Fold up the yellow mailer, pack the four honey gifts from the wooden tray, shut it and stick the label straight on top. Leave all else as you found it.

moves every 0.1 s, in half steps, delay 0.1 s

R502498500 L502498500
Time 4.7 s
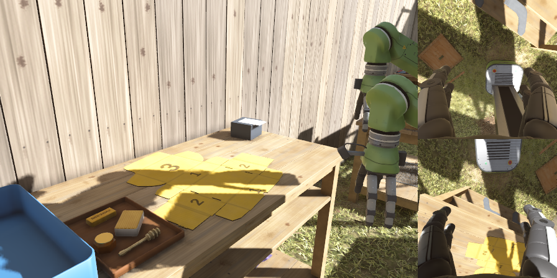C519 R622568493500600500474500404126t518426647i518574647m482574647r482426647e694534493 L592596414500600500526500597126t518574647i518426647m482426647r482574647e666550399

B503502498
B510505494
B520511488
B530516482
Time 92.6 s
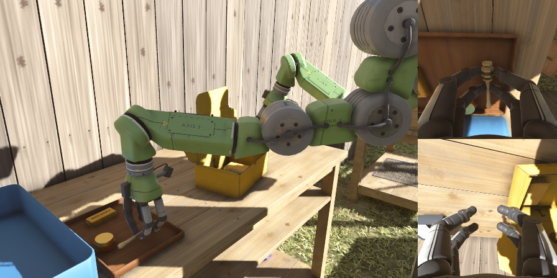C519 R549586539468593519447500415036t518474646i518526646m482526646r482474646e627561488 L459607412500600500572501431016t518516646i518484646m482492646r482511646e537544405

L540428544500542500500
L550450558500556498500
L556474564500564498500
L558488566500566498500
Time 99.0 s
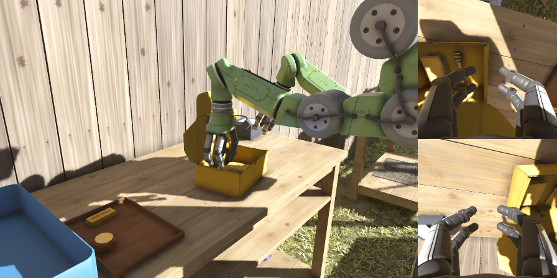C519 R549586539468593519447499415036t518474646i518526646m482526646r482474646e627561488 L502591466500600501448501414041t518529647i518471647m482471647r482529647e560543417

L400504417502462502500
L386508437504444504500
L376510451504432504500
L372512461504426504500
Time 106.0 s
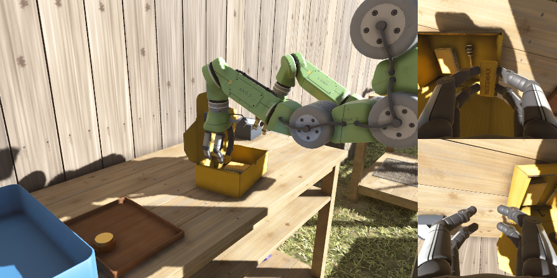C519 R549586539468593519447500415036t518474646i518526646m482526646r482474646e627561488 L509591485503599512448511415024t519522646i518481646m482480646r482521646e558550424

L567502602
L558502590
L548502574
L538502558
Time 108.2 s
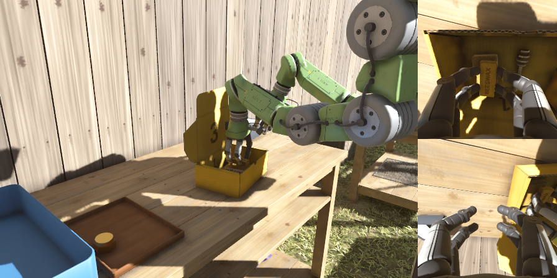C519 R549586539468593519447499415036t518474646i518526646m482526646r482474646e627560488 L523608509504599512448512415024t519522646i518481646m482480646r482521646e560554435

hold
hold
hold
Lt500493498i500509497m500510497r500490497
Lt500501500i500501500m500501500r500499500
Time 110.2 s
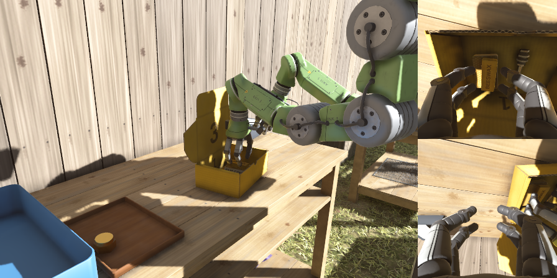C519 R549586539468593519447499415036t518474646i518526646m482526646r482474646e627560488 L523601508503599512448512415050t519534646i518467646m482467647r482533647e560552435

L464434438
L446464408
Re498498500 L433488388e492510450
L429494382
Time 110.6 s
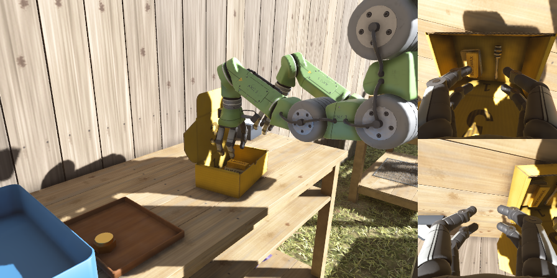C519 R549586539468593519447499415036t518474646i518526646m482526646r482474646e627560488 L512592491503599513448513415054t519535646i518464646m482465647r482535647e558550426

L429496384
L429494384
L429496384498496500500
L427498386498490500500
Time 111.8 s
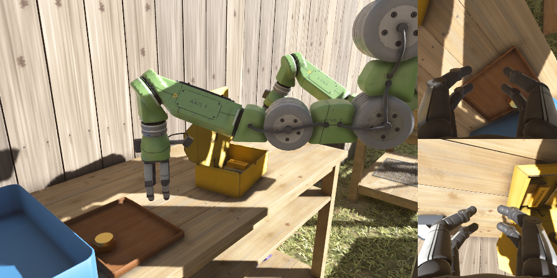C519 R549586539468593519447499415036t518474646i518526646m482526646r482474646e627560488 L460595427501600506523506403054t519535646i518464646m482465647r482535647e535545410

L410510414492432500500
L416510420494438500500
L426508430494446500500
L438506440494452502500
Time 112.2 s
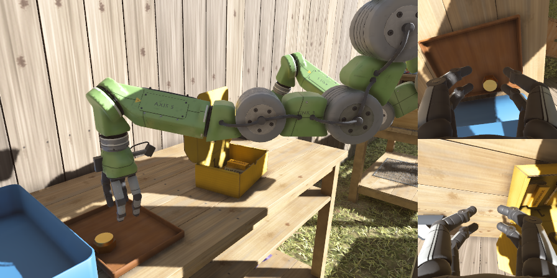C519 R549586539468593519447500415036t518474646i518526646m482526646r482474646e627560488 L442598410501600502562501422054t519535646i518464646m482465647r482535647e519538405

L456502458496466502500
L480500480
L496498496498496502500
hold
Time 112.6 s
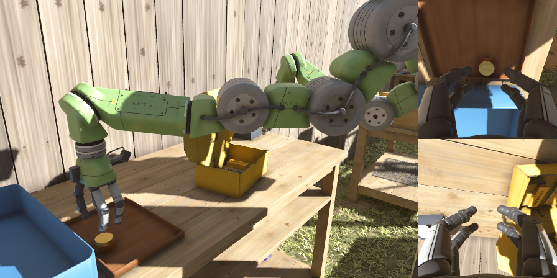C519 R549586538468593519447500415036t518474646i518526646m482526646r482474646e627560488 L436598404501600501573500432054t519535646i518464646m482465647r482535647e513534403

hold
hold
L502498502
L504498504
hold
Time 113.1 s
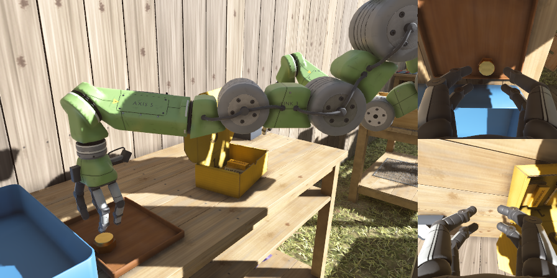C519 R549586539468593519447500415036t518474646i518526646m482526646r482474646e627560488 L436598405500600500573500432054t519535646i518464646m482465647r482535647e514534403

hold
hold
L502524504
L500550508500498500500
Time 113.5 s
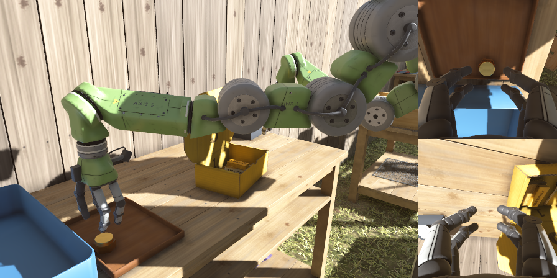C519 R549586539468593519447500415036t518474646i518526646m482526646r482474646e627560488 L436598405500600500573500432054t519535646i518464646m482465647r482535647e514535403

L500564508
L500560504
L502552502500500502500
L502538502
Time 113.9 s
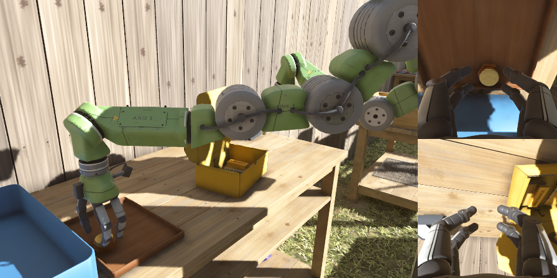C519 R549586539468593519447500415036t518474646i518526646m482526646r482474646e627560488 L436612406501600500574499433054t519535646i518464646m482465647r482535647e512539404

L502518500
L504506500
hold
hold
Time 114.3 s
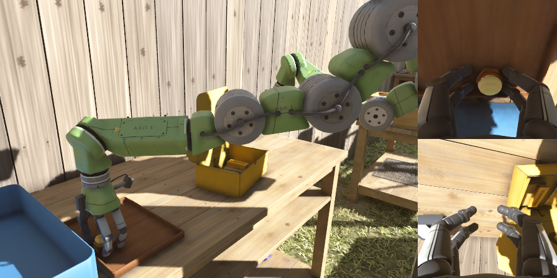C519 R549586539468593519447500415036t518474646i518526646m482526646r482474646e627560488 L436616406500600500574500433054t519535646i518464646m482465647r482535647e512540404

hold
hold
L504498500
hold
L504496500
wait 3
Lt500496500i500505500m500505500r500495500
hold
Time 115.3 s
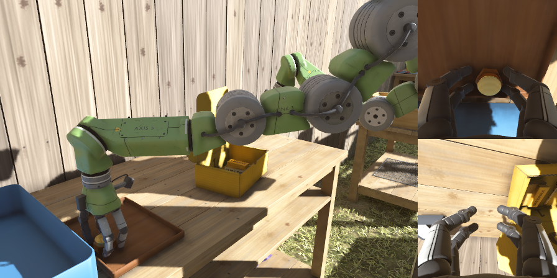C519 R549586539468593519447500415036t518474646i518526646m482526646r482474646e627560488 L436616406500600500574500433054t519535646i518464646m482465647r482535647e513540404

Lt500496500m500505500r500495500
Lt500496500i500505500m500505500r500495500
Lt500496500i500505500m500505500r500495500
Lt500496500i500505500m500505500r500495500
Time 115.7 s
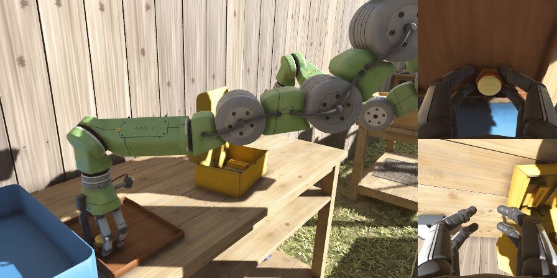C519 R549586539468593519447500415036t518474646i518526646m482526646r482474646e627560488 L436615406500600500574500433043t519530646i518470646m482471647r482529647e513540404

Lt500496500i500505500m500505500r500495500
Lt500496500i500505500m500505500r500495500
Lt500496500i500505500m500505500r500495500
Lt500496500i500505500m500505500r500495500
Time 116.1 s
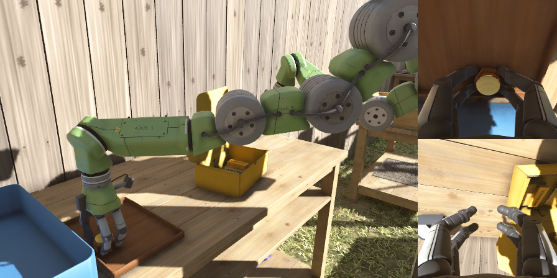C519 R549586539468593519447500415036t518474646i518526646m482526646r482474646e627560488 L436615406500600500574500433032t519525646i518476646m482476647r482524647e513540404

Lt500496500i500504500m500500499r500499500
Lt500501500i500505500
Lt500499500i500501500m500503499r500497499
Lt500494498i500509497m500513497r500488496
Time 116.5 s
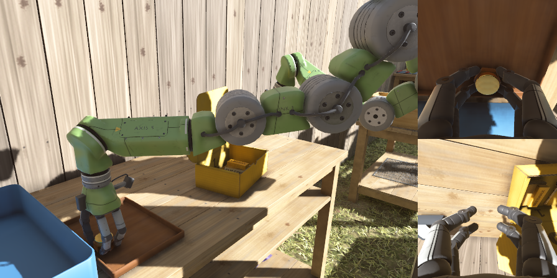C519 R549586539468593519447500415036t518474646i518526646m482526646r482474646e627560488 L436615406500600500574500433027t519523647i518480647m482476646r482524647e512540404

Lt500486496i500517494m500521494r500479493
Lt500483494i500522490m500524491r500475490
hold
Li500521491m500523491
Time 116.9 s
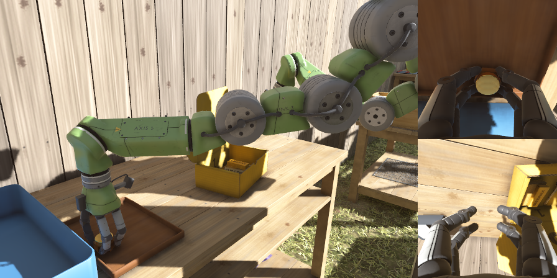C519 R549586539468593519447500415036t518474646i518526646m482526646r482474646e627560488 L436616406500600500574500433023t519521646i518481646m482479646r482521646e513540404

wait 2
L504476500
L504454500
L504430502
L512418506
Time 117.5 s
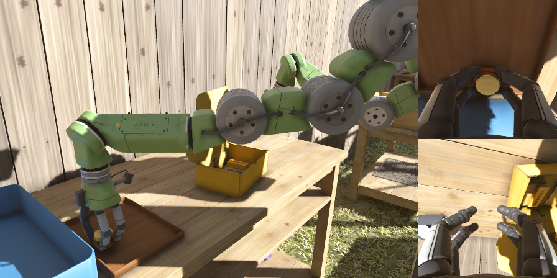C519 R549586539468593519447500415036t518474646i518526646m482526646r482474646e627560488 L436610406500600500574500433023t519521646i518481646m482479646r482521646e514538404

Re498498502 L532414528500496500500e526496512
Re496504502 L560426552500494498500e548508522
L584452572500492498500e564518528
L596474584500490498500
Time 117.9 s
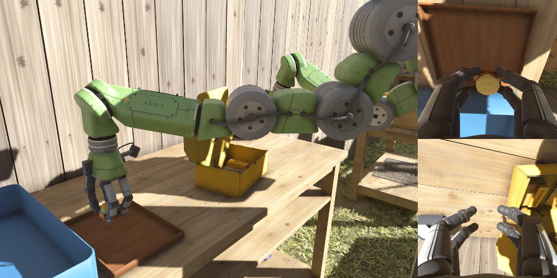C519 R549586538468593519447500415036t518474646i518526646m482526646r482474646e627560488 L444594413499600500576501435023t519521646i518481646m482479646r482521646e524539407

L602490585500490498500
L602492587500490498500
L602490587500490498500
L602490587500490498500
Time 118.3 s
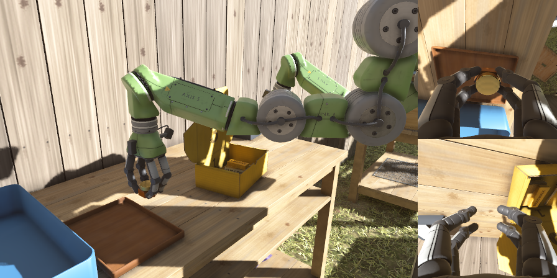C519 R549586539468593519447500415036t518474646i518526646m482526646r482474646e627560488 L464591431499600500580501440023t519521646i518481646m482479646r482521646e541542413

L602492589502490498500e564506516
L600492591502490498500e554514516
L594496596500492498500e542514520
L589498600500494498500
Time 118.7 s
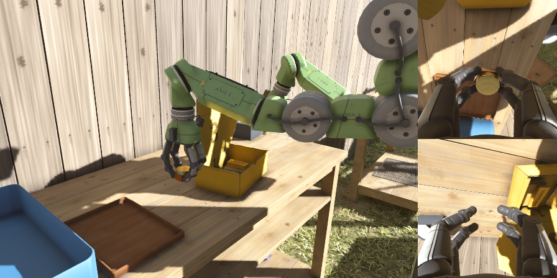C519 R549586539468593519447500415036t518474646i518526646m482526646r482474646e627561488 L485590450499600500584501446023t519521646i518481646m482479646r482521646e553544416

L581502604
L573504604
L562506596
L554506584
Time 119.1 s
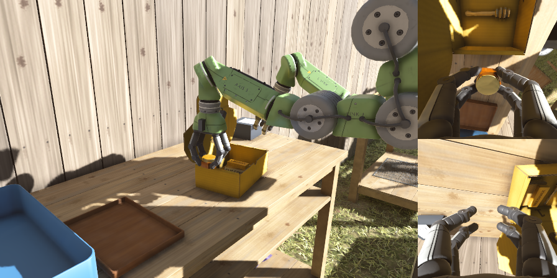C519 R549586539468593519447500415036t518474646i518526646m482526646r482474646e627561488 L500590471499600499585500448023t519521646i518481646m482479646r482521646e558543422

L546504570
L536504554
L522502530
hold
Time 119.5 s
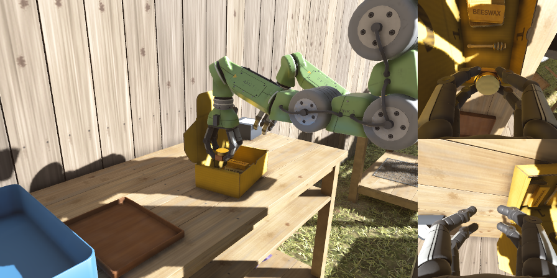C519 R549586539468593519447500415036t518474646i518526646m482526646r482474646e627561488 L509592484499600499585500448023t519521646i518481646m482479646r482521646e558542427

hold
hold
hold
hold
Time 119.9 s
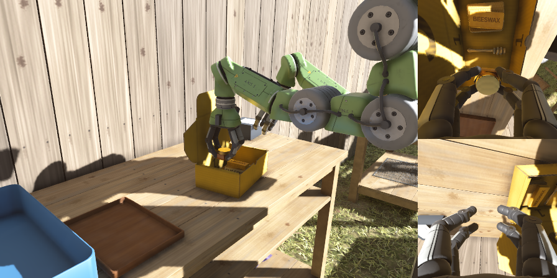C519 R549586539468593519447499415036t518474646i518526646m482526646r482474646e627561488 L509592485500600500585500448023t519521646i518481646m482479646r482521646e558542427

L500500498
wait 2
L500498498
hold
L502502498
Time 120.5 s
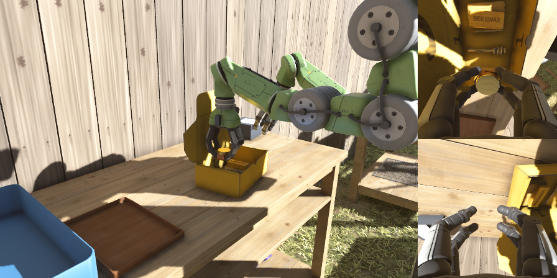C519 R549586539468593519447499415036t518474646i518526646m482526646r482474646e627561488 L509592485500600500585500448023t519521646i518481646m482479646r482521646e558542427

L502524498
L502550498
L500568498
L500574498
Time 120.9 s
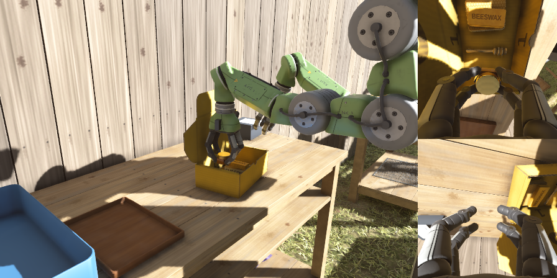C519 R549586539468593519447499415036t518474646i518526646m482526646r482474646e627561488 L509599485500600500585500448023t519521646i518481646m482479646r482521646e558546426

L502568498
L502558498
L502544500
L502532498
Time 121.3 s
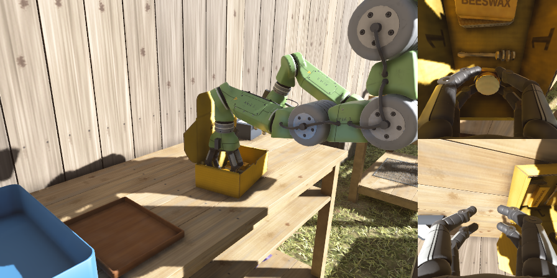C519 R549586539468593519447499415036t518474646i518526646m482526646r482474646e627561488 L509613485500600500585500448023t519521646i518481646m482479646r482521646e559551426

L502516498
hold
hold
Lt499485494i501521491m501522492r501477491
Lt499488496i501516494m501517495r501482494
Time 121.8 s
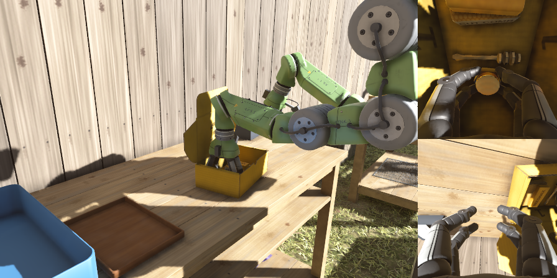C519 R549586539468593519447499415036t518474646i518526646m482526646r482474646e627561488 L509616485500600500585500448023t519521646i518481646m482479646r482521646e559552426

Lt500496499i500506499m500506499r500494499
Lt500501500i500499500m500499500r500501500
Lt500501500i500499500r500501500
Lt500502499i500499499m500499499r500502499
Lt500502500i500498500m500498500r500502500
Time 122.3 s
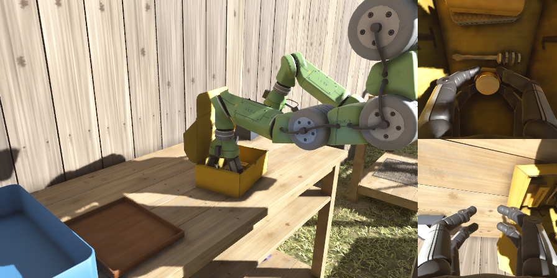C519 R549586539468593519447499415036t518474646i518526646m482526646r482474646e627561488 L509616485500600500585500448027t519523646i518479646m482477647r482523647e559552426

Lt500503500i500497500m500497500r500503500
Li500498500r500502500
Lt500501500i500497500
Li500497500
hold
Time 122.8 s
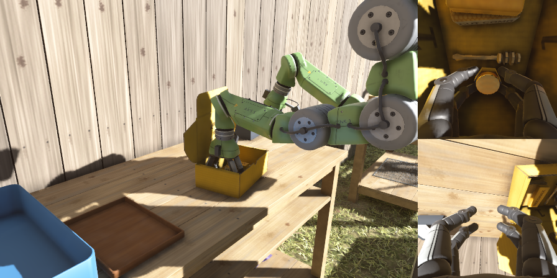C519 R549586539468593519447499415036t518474646i518526646m482526646r482474646e627561488 L509616485500600500585500448034t519525646i518475646m482474647r482526647e559552426

Lt500501500
hold
R500498500500498500500t501497500i500504500m500504500r500496500 L500496498
R498496504500490502500t501494500i500507500m500507500r500494500 L500478498
R496496508500480504500i500506500 L502456498
R494496512500474504500 L502432500
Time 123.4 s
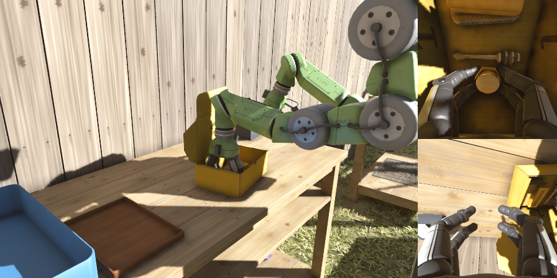C519 R548586539467593518451499413044t519470646i518530647m482530646r482470646e626561489 L509613485500600500585500448036t519526646i518474646m482474647r482526647e559551426

R492496514500470506500m500501500 L500416496
R490494516500470506500 L490408476e494470494
R490494514500468506500 L480412450e494484486
R490494512498468504500 L464434420500502500500e494498472
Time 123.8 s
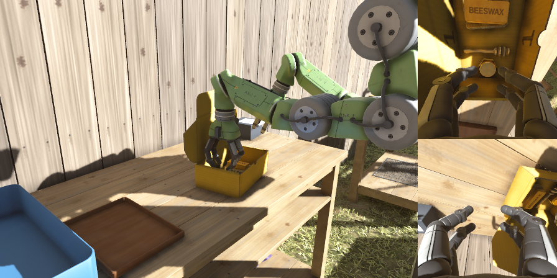C519 R546585542460591509471497404048t519468646i518532647m482532646r482468646e624560492 L507596482499600500585501448036t519526646i518474646m482474647r482526647e559545424

R492494512498470504500 L458460404500506500500e494508468
R494494508500482504500 L470482432e494510480
hold
L500498496
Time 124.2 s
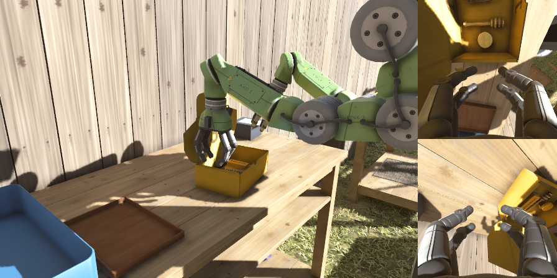C519 R544584544457590501488496401048t519468646i518532647m482532646r482468646e622560495 L501588467499600501584501445036t519526646i518474646m482474647r482526647e558547419

hold
R502500500500498500500 L500500496498506502500t500503500i500496500m500496500r500503500
R498498504500488502500 L488494478500536506500t500506500i500493500m500493500r500506500
R492496510500476504500 L478490460500566512500i500494500m500494500
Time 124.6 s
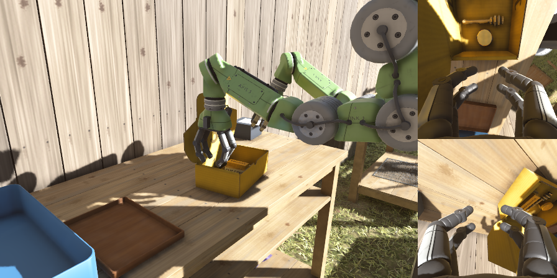C519 R544584545457590501489496401048t519468646i518532647m482532646r482468646e621559496 L500588467498600500581501442039t519528646i518473646m482472647r482528647e558548419

R490494514498470506500 L476490458500582516500
R490494516498468506500 L480492466500586516500
R490494516500468506500 L482492474500586516500
R490496514500468504500 L484494480500586518500
